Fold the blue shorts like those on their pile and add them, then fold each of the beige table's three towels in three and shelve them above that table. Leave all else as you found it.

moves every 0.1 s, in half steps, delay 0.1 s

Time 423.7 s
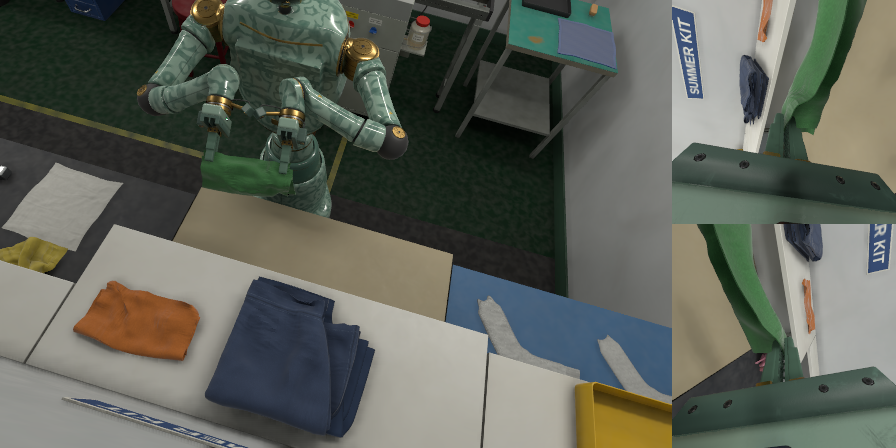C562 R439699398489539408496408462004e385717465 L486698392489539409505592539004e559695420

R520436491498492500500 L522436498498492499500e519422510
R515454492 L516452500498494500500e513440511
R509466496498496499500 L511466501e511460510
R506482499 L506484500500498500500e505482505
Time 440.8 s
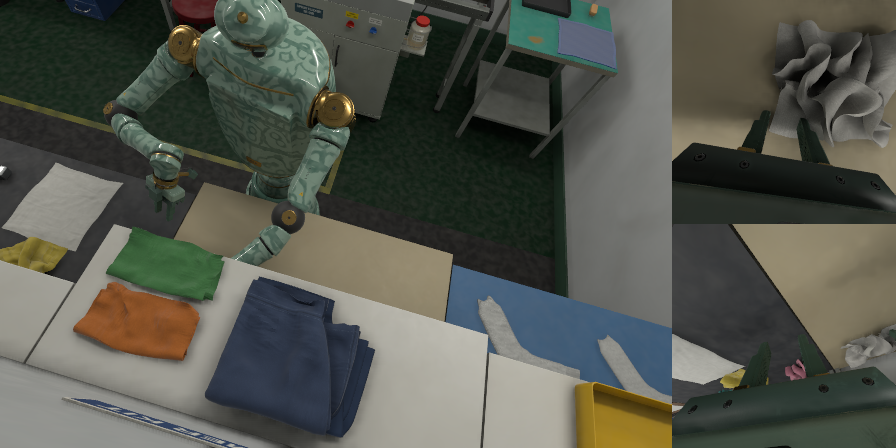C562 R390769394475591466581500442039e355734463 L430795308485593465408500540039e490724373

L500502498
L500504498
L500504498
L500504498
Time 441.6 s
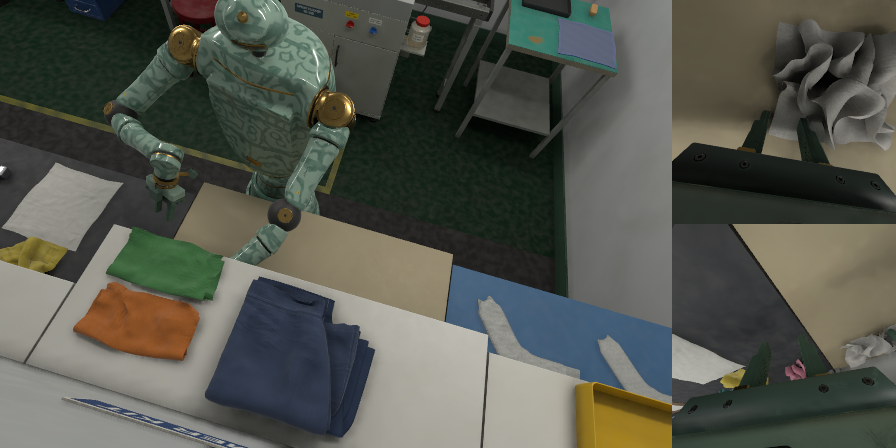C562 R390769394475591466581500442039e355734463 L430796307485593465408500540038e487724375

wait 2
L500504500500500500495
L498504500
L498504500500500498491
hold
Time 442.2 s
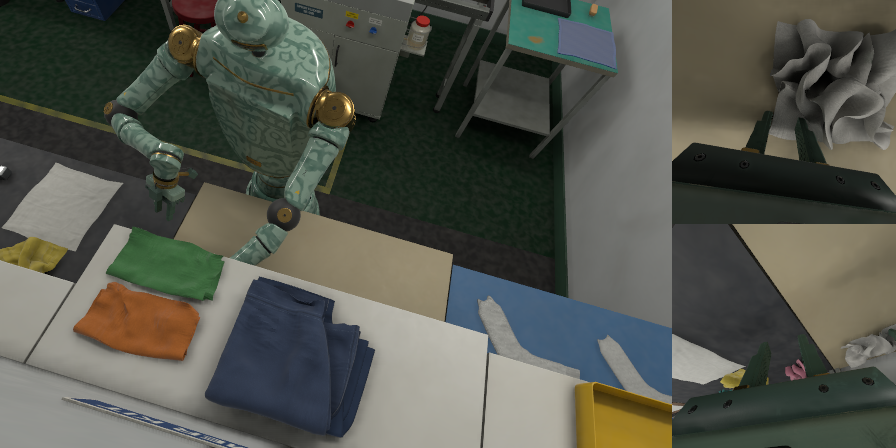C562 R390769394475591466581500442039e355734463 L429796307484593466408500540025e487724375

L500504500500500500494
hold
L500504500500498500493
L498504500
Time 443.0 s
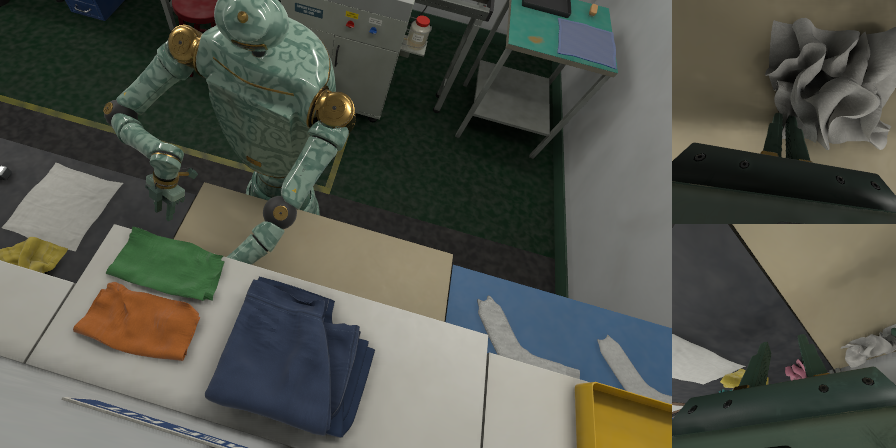C562 R390769394475591466581500442039e355734463 L428796307485593466408500540002e484723376

hold
L498504500
R500500498
hold
hold
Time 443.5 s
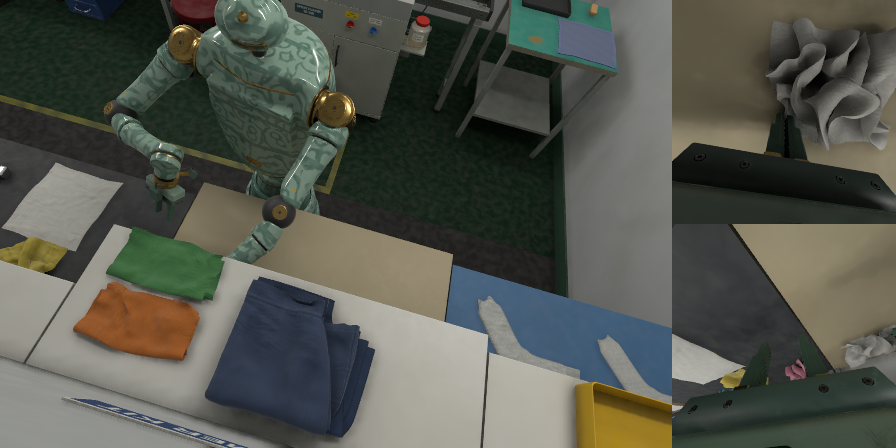C562 R390769394475591466581500442039e355734463 L428796307485593466408500540002e484723376

L502500508496500501500
L507496521493500504500
L520496536491500504500
L523494548493500504500
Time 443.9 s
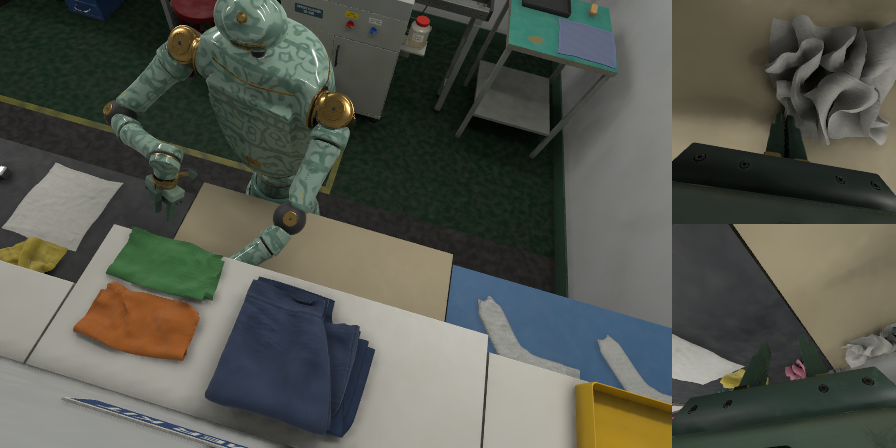C562 R390769394476591466581500442039e355734463 L429796310484591462408500540002e491726373

L523496556
L523498558502500500500
L524498560504500499500e548506496
L524500562504500499500
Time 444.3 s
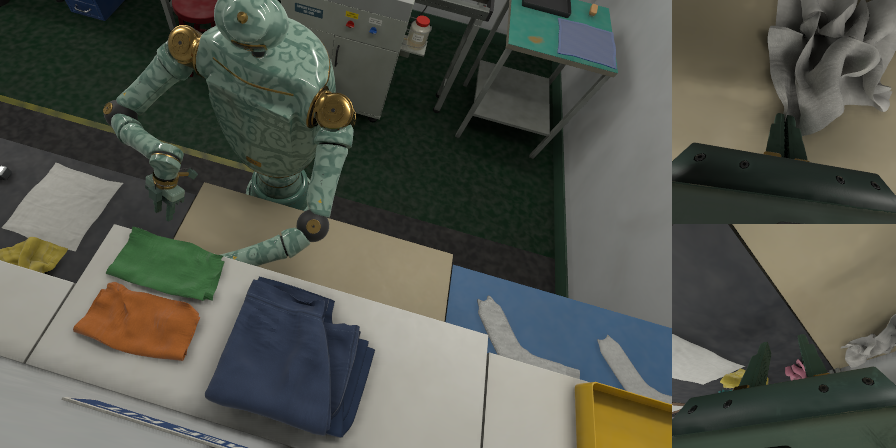C562 R390769394476591466581500442039e355734463 L434795321483590460408500540002e507731371

L524500562503500497500
L524500562503500497500
L524500560505500497500
L524500560507500496500
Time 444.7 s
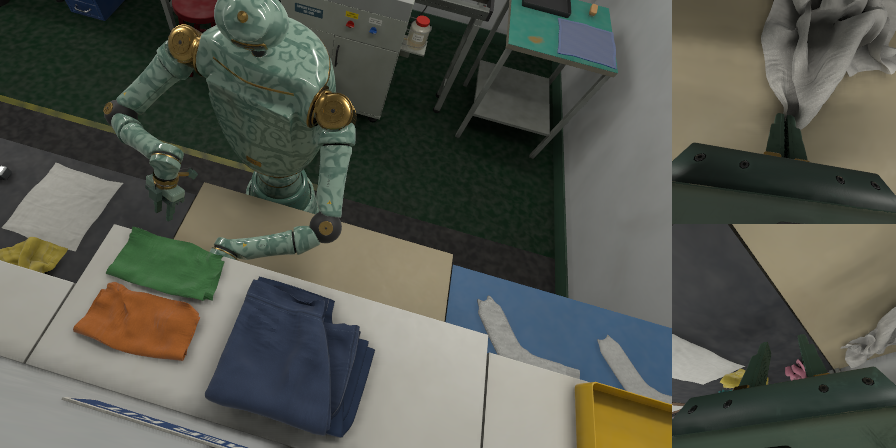C562 R390769394476591466581500442039e355734463 L438795335483591462408500540002e516732371

L524500562509500496500
L524500562511500495500
L524500562511500495500
L524500562511500495500e518498499
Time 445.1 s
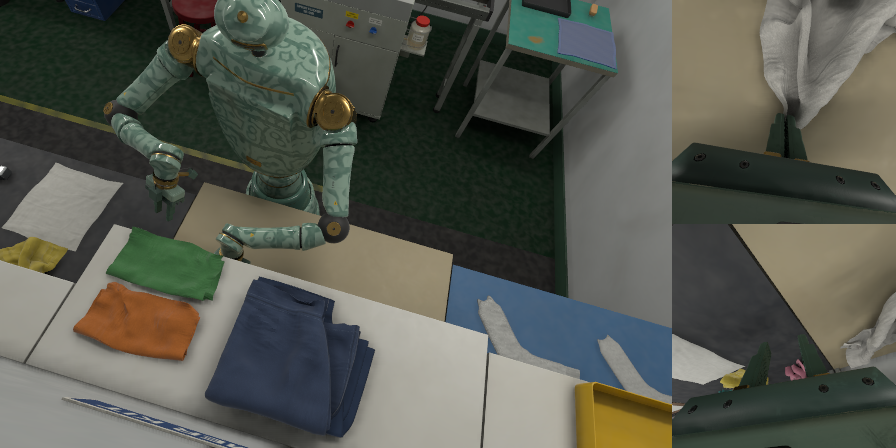C562 R390769394476591466581500442039e355734463 L444795348486594468408500540002e522734372

L526500561511500495500
L524500560511500495500
L524500562511500495500
L524500562511500495500
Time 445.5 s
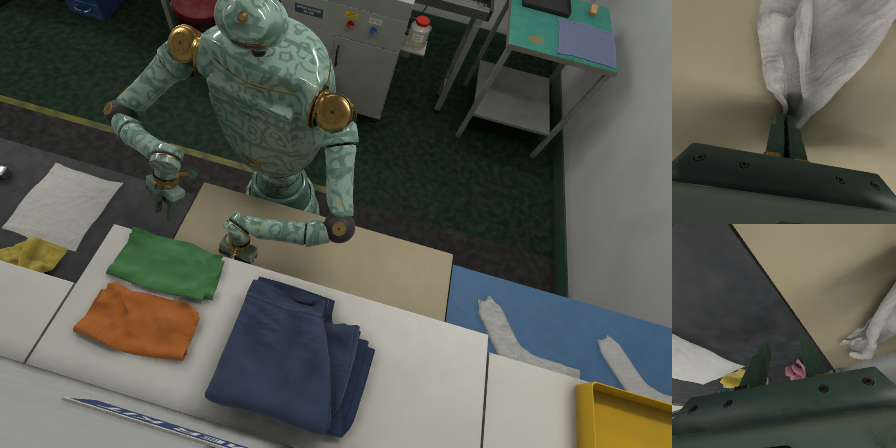C562 R390769394475591466581500442039e355734463 L449795361489596475408500540002e526734372

L526500561511500493500
L526500561511500493500
L526500561511500495500
L526500560511500495500
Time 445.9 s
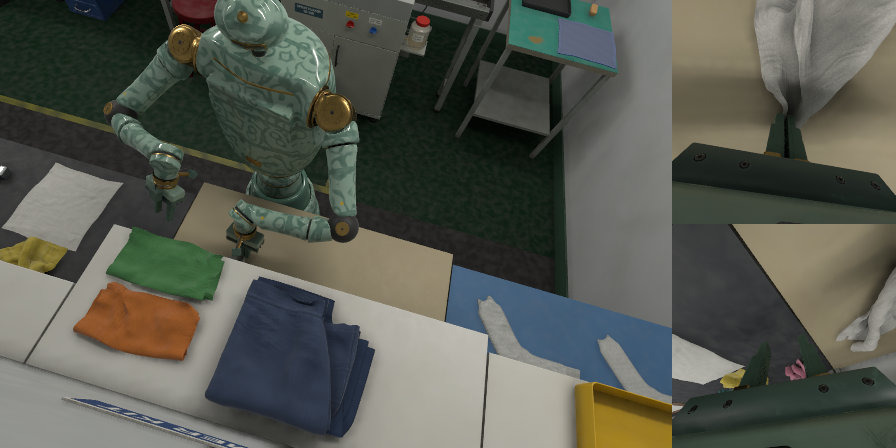C562 R390769394475591466581500442039e355734463 L454795374493598482408500540002e529735373

L524500554509500496500
L520500546507500496500
L516500537505500497500
L511498526506500499500
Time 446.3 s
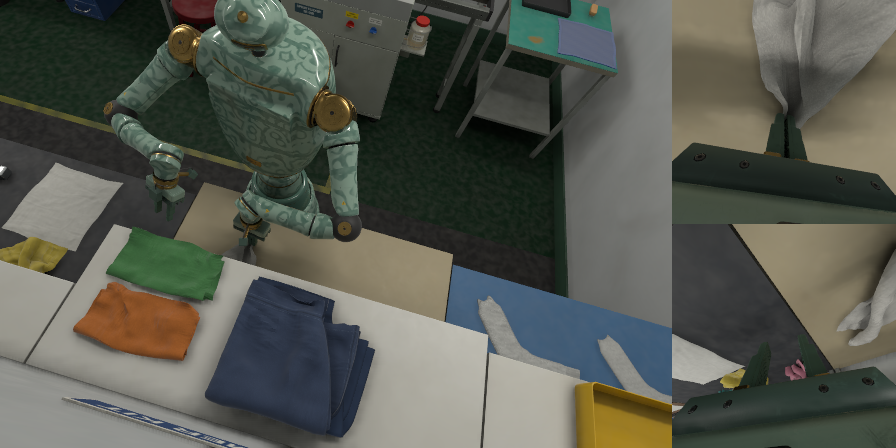C562 R390769394475591466581500442039e355734463 L459795385495599488408500540002e531736374

L505498513
hold
hold
L500500500
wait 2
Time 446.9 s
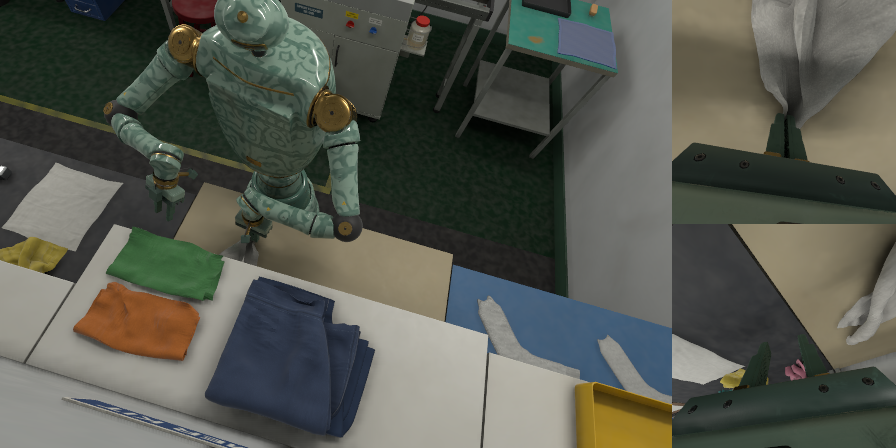C562 R390769394475591466581500442039e355734463 L460795387495599490408500540002e532736374

hold
L500500500
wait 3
L498500500 B500500501
L492500502 B500501503
L486500503500502500500 B500503506
L481498505500504500500 B499505510
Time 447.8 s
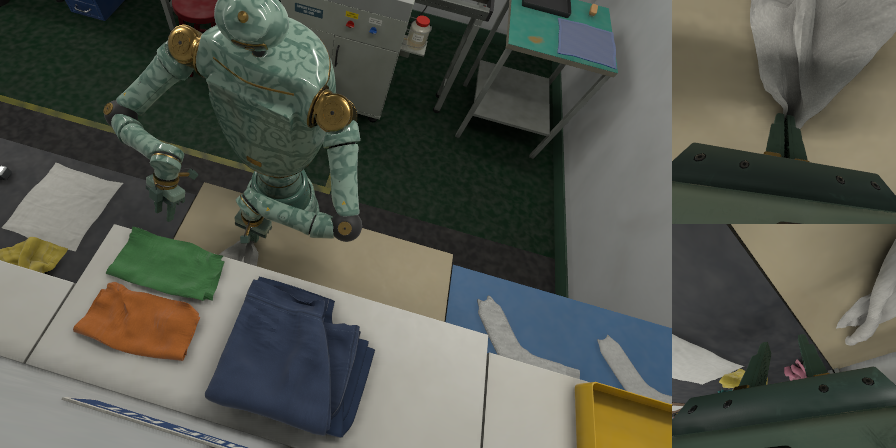C562 R391769393476591466582500442039e355734462 L459795387496599490408500540002e532736375

L475498506500506500500 B499506513
L468500510500506500500 B499508516
L462500512500508500500 B499509518
L459500510500508500500 B498509520
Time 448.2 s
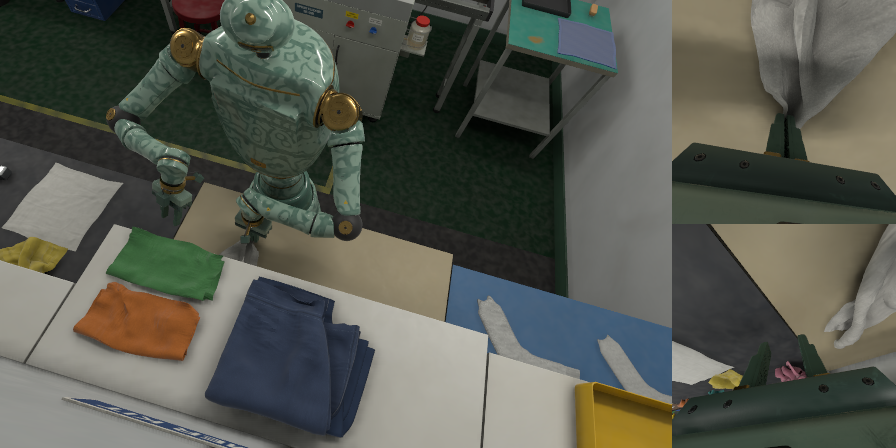C562 R397769389477591465584500446039e358734458 L459795387496599490408500540002e532737375

L457500511500508500500 B498510521
L454498514498508500500 B498510522
L454498512498508500500 B498511522
L454498512500508500500 B498511522
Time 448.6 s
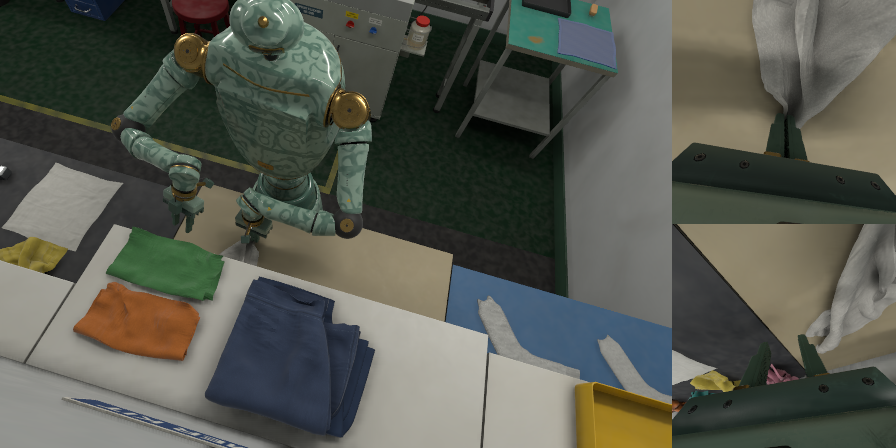C562 R407769383479591464587500451039e364734449 L460795387496599490408500539002e533738378

L455498511500508500500 B499510522
L459500510500508500500 B499509521
L461500510500508500500 B499509519
L466498511500506502500 B498508516
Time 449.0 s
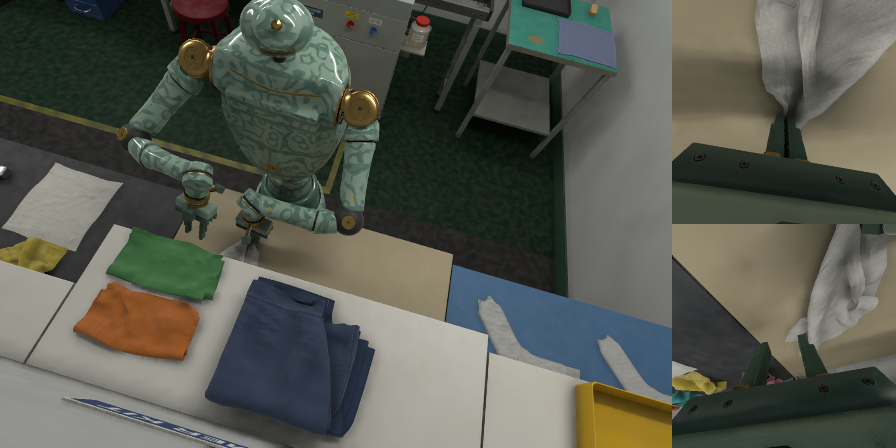C562 R418769377482591462590500457039e370734441 L460795386497599490408501539002e534739381

L473498507499506502500 B499506513
L477498506 B499505511
L485500504500502500500 B500504508
L493500504 B500502504
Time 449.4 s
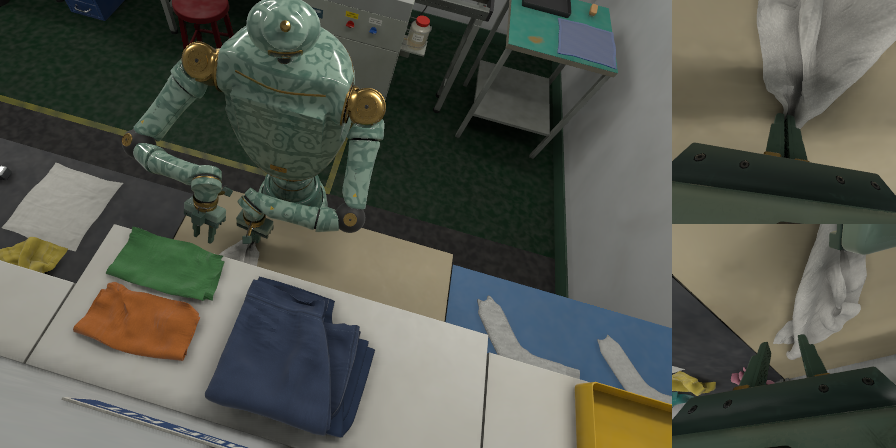C562 R424769375483591462592500460039e375734435 L461795386496599490408500539002e535739383

hold
hold
R501504489 L499498502498500500500
R508512475498498500500 L499496502496500501500
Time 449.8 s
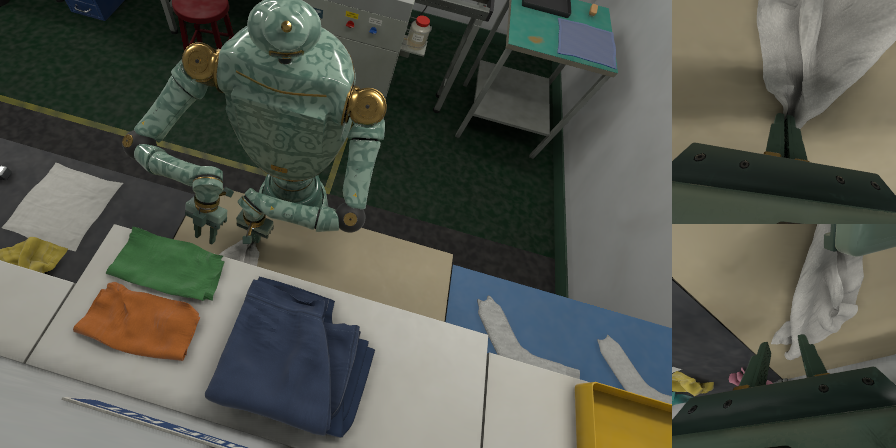C562 R425769374483591462592500461039e376734435 L461795387496599490408500539002e535739384

R513518464496496501500 L497496503494502501500
R518520456494496501500 L494494501493502504500
R523518453496496501500 L496494501493502504500
R531516451498494500500
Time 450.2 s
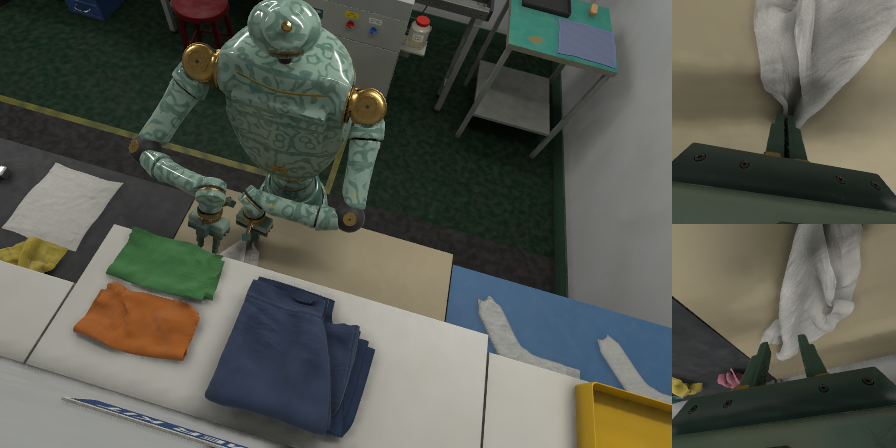C562 R428773366483590459593500463039e380736432 L460794387493599486408500540002e535739384

R535516452500494500500 L500498502496500501500
R539516453500494500500
R544514454502494500500 L500500502498500500500
R546510455501494498500 L500500500
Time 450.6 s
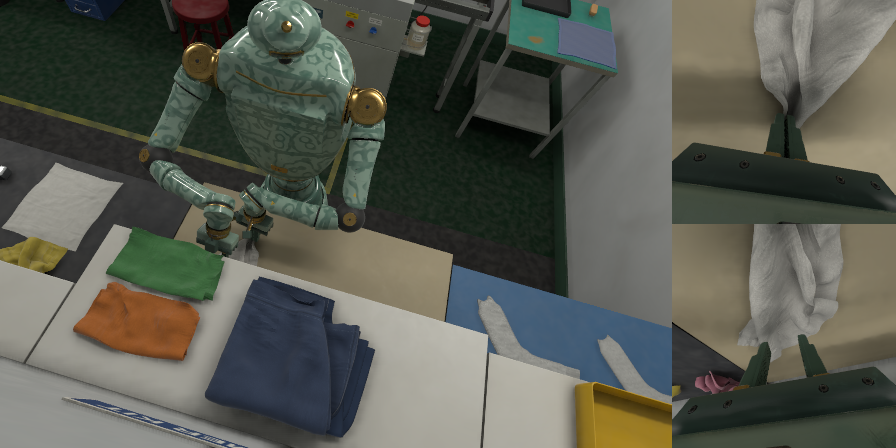C562 R435777355485590459594500466039e388737425 L460794387493598483408500540002e535739384

R551510456501494498500 L500500500498500500500
R551508458502494500500
R550504462502494500500 L500498502498500500500
R548502469500494498500
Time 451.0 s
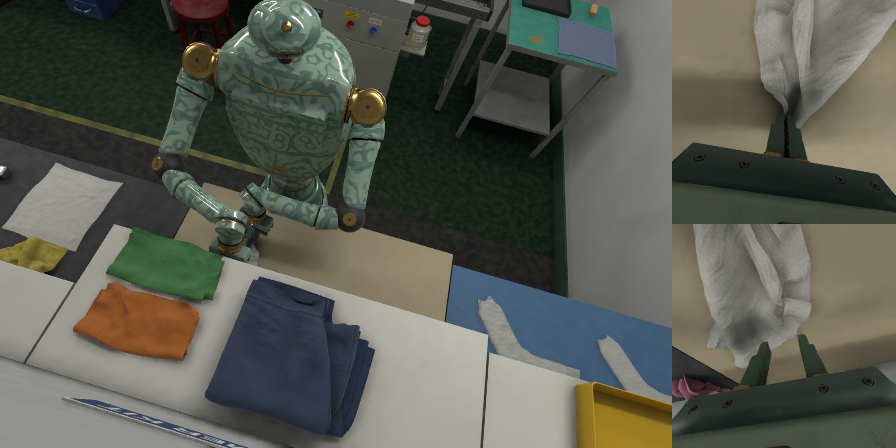C562 R446779346487591461595501470039e399736418 L460794387493598482408500540002e535740384

R538500478500496498500 L500500500498502500500
R528500487500496500500 L500500500
R515498494500498500500
hold
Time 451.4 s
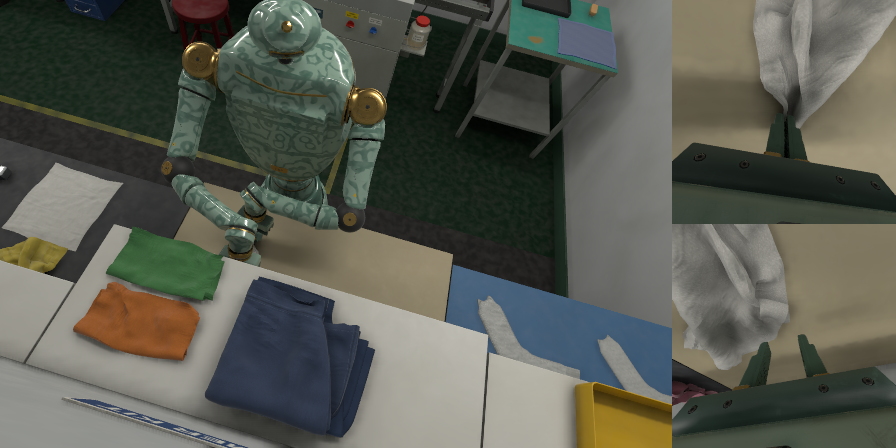C562 R453780342489591461596500473039e407734414 L460794387492598481409500541002e535740384

R500498500
hold
hold
R506502499 L500500502501498504500
R511504495 L500498502501498506500
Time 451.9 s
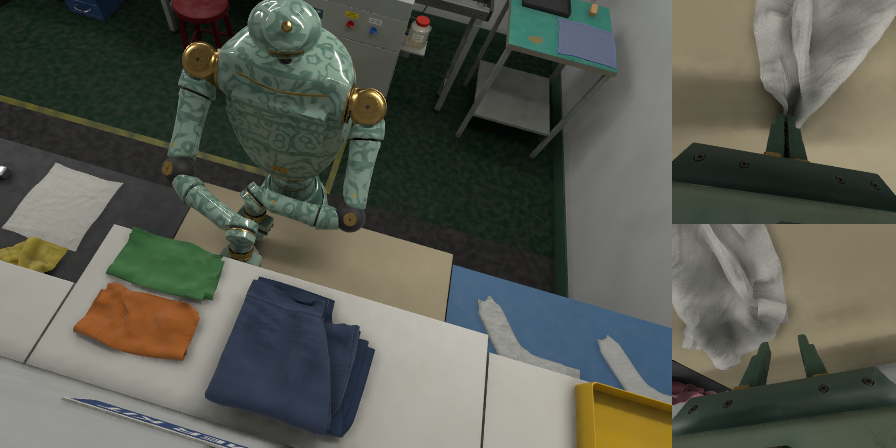C562 R453780341489591461596500473039e408734414 L460794387492598481408500540002e535740384

R518508491502500500500 L500498500500500508500
R522510488 L500498500501500512500
R522514488502500500500 L500498502503500514500
R522516488 L500498502503500514500
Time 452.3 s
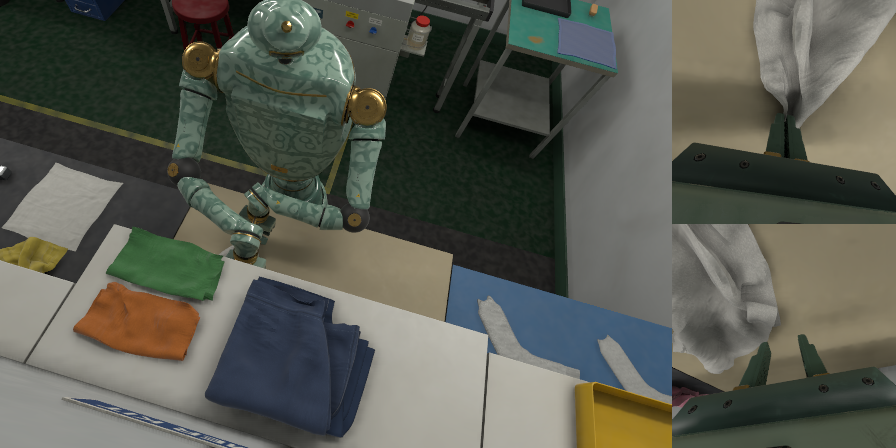C562 R457782339489592462596500473039e412734412 L460794387485597482408493540002e539741384

R520520489502500500500 L500500502502500514500
R516520490 L500500502502500514500
R512520491501500498500 L500498500504500515500
R508522492501498498500 L500498500504500515500
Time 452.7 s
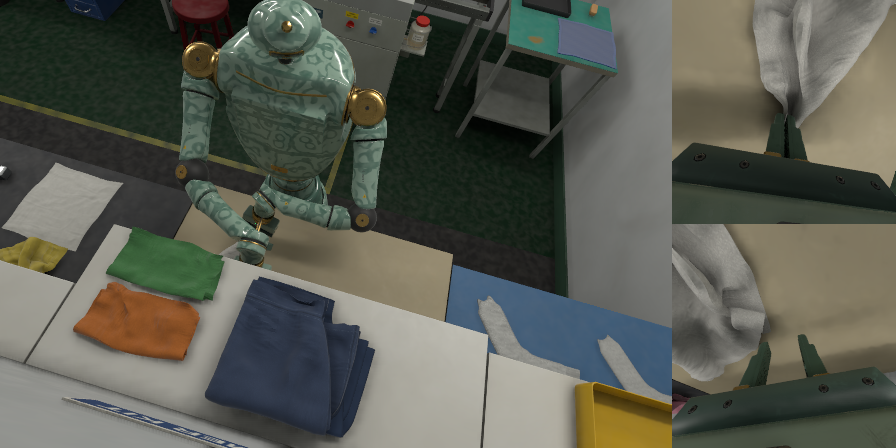C562 R461786337489592463596500473039e418733411 L460794387475595484410483540002e544742386

R506528492504500499500 L500498502504500517500
R504530493504500499500 L500498502504500517500
R502526493504500499500 L502500501504500517500
R499522496 L500500500504500515500
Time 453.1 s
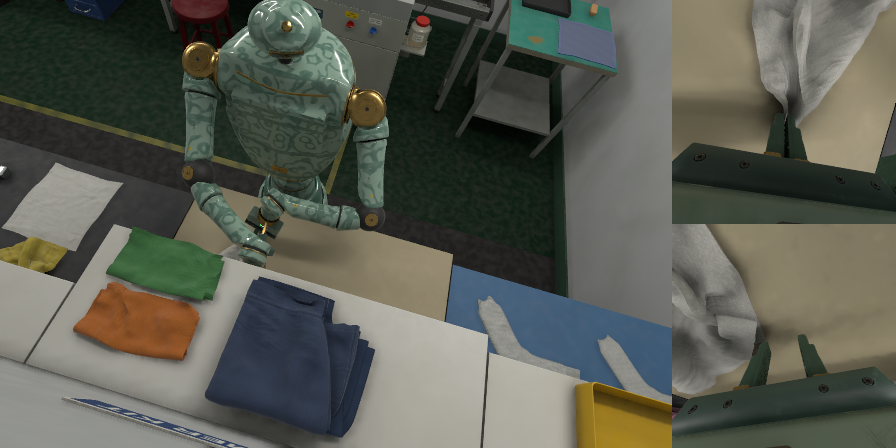C562 R462792335490594466596500473039e423733410 L460794387464592487413471539002e551744388

R492514500502500500500 L498498500503500512500
R483508504 L500500502502500508500
R481502505
R485500506 L500498500501500504500
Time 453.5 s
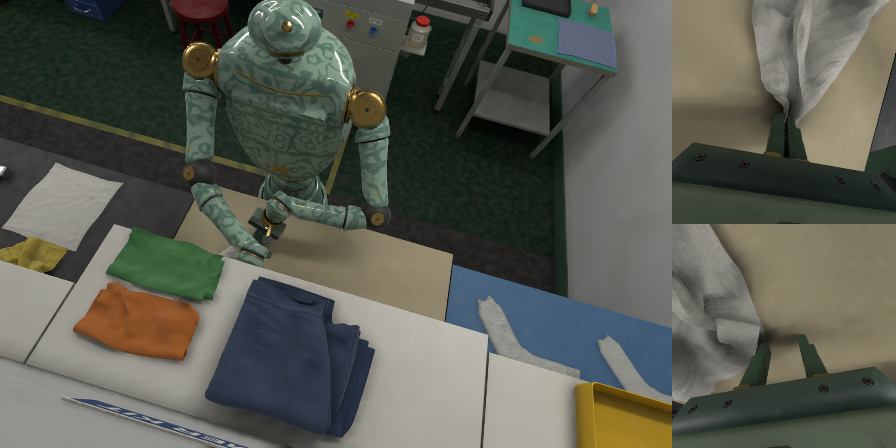C562 R459795335491594467596500473039e423733411 L460794387457589489415464538002e556745389

L500498500
hold
R500498500
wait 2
R500500500
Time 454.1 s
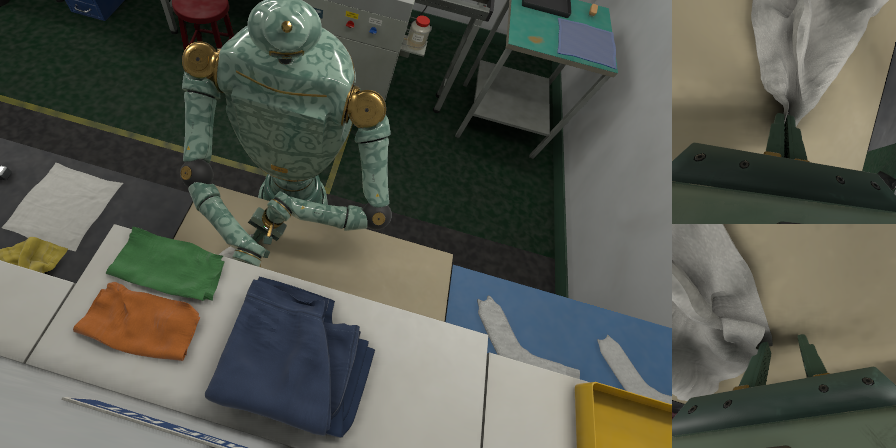C562 R458795335491594467596500473039e421734411 L460794387455589489415462538002e557745390

R500502500
R500502500
R500504500
hold
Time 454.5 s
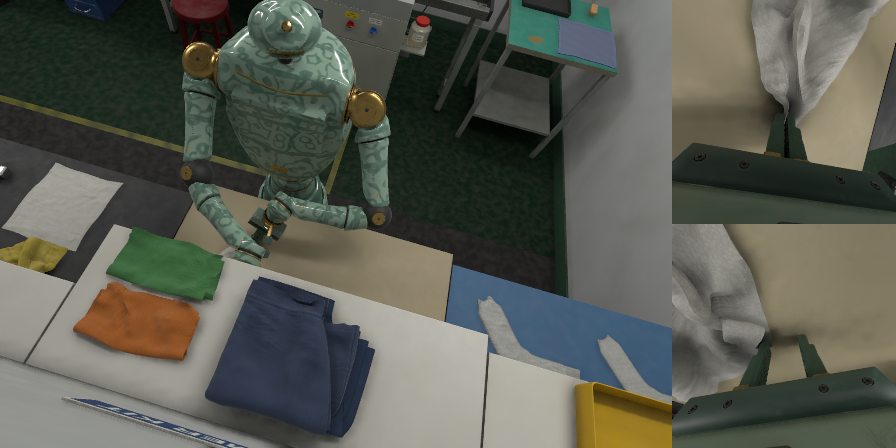C562 R458796335491594467596500473039e421734411 L460794387455589489415462538002e557745390

R500502500
R500502498
R500504498
hold
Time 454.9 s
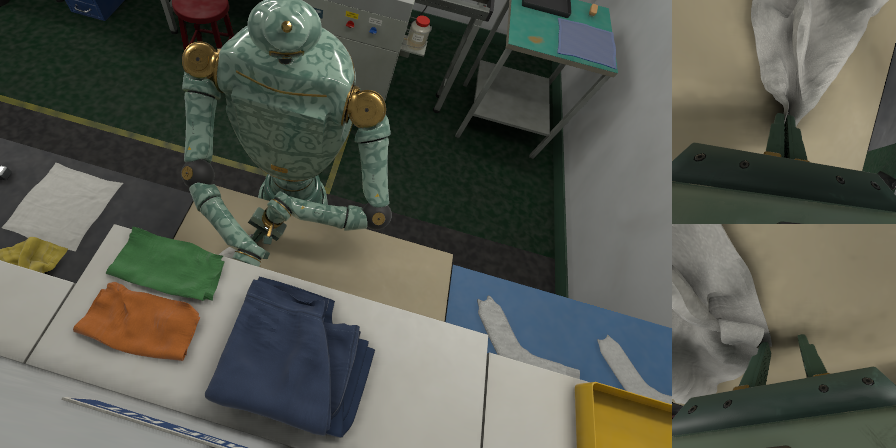C562 R458797335491594467596500473039e422734411 L460794387455589489415462538002e557745390

hold
hold
hold
hold
R500502500
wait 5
R502502500
R510502499
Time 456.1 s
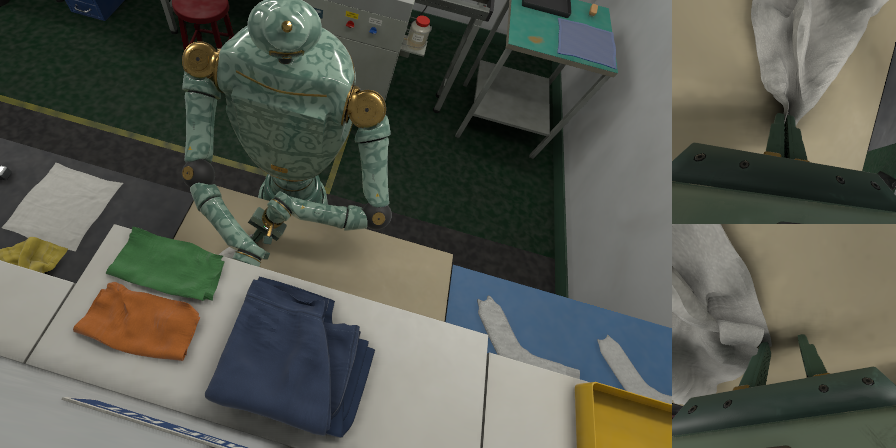C562 R458797334490594467596500473039e422734411 L460794387455589489415462538002e557745390

R516502498
R520502497
R520502499
R520502499
